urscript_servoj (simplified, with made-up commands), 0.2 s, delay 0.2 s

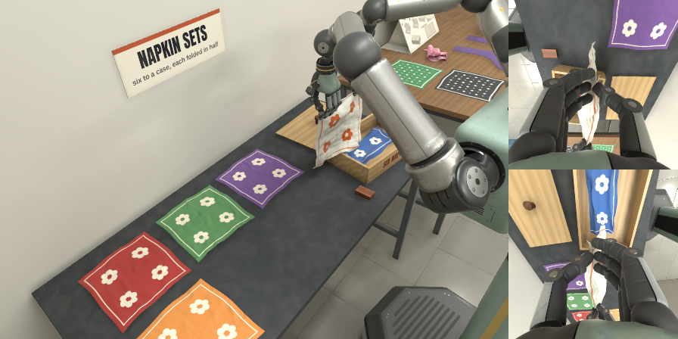R joints 137 10 -127 80 -74 49 -32, 579 -105 291, 0 0 -100, -100 -6 0, 0, tips 0 -9 144, 23 6 146, 0 8 146, -23 6 145. L joints 136 10 -125 83 -72 47 -20, 571 83 285, 1 0 -100, 100 7 1, 0, tips 0 8 144, 23 -6 146, 0 -10 146, -23 -6 145. Torso joints 652. Base. Camera -117 897 934, 62 -45 -64, -64 -76 -9
right: servoj([2.3837, 0.1768, -2.2169, 1.3955, -1.2853, 0.8544, -0.5560])
right: rq_move(255)
right: set_thumb([0.000, -0.009, 0.144])
right: set_index([0.023, 0.006, 0.146])
right: set_middle([0.000, 0.008, 0.146])
right: set_ring([-0.023, 0.006, 0.145])
left: servoj([2.3762, 0.1798, -2.1799, 1.4408, -1.2600, 0.8264, -0.3485])
left: rq_move(255)
left: set_thumb([0.000, 0.008, 0.144])
left: set_index([0.023, -0.006, 0.146])
left: set_middle([0.000, -0.010, 0.146])
left: set_ring([-0.023, -0.006, 0.145])
set_torso([0.652])
set_base([0.000, 0.000, 0.0000])

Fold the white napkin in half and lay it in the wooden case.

right: servoj([2.3843, 0.1745, -2.2158, 1.3955, -1.2861, 0.8547, -0.5545])
right: set_thumb([0.000, -0.004, 0.143])
right: set_index([0.023, 0.006, 0.145])
right: set_middle([0.000, 0.003, 0.144])
left: servoj([2.3771, 0.1840, -2.1791, 1.4446, -1.2595, 0.8249, -0.3479])
left: set_thumb([0.000, 0.004, 0.142])
left: set_index([0.023, -0.006, 0.145])
left: set_middle([0.000, -0.001, 0.142])
set_base([0.012, -0.087, -0.0118])
